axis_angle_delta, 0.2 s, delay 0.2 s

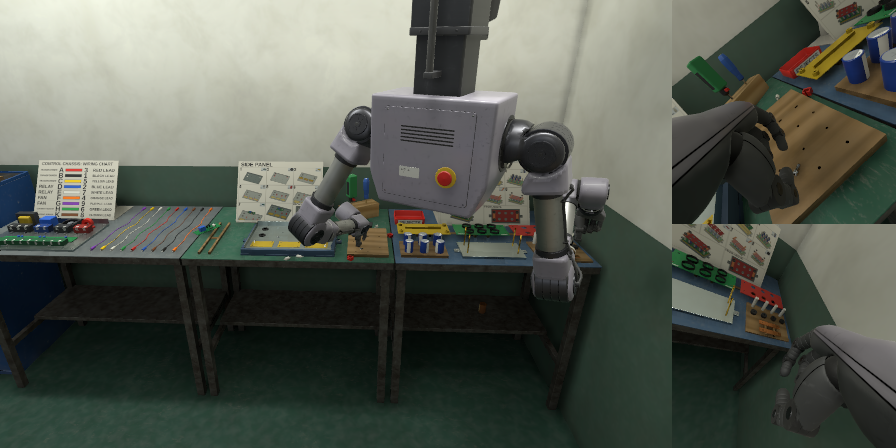R 460 -310 1007, 0 0 -100, 100 -1 0, 6, tips 15 32 108, 22 62 110, 5 43 75, -11 40 66, -27 37 60. L 392 441 825, 15 0 -99, -94 -31 -14, 11, tips 16 -28 108, 22 -65 110, 5 -43 74, -11 -41 66, -27 -37 59. Base. Camera -968 -353 1599, 76 51 -40, 55 -83 -1

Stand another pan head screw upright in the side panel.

right position: 0.0 0.0 0.0; gripper: 0.6; thumb: 0.0 0.0 0.0; index: 0.0 0.0 0.0; middle: 0.0 0.0 0.0; ring: 0.0 0.0 0.0; little: 0.0 0.0 0.0
left position: -0.4 -0.1 0.0; rotation: -0.38 -0.08 0.92 16.8; thumb: 0.0 0.1 0.1; index: 0.0 -0.1 0.0; middle: 0.0 0.0 -0.1; ring: 0.0 0.0 0.0; little: 0.0 0.0 0.0
base: 0.0 0.0 0.0
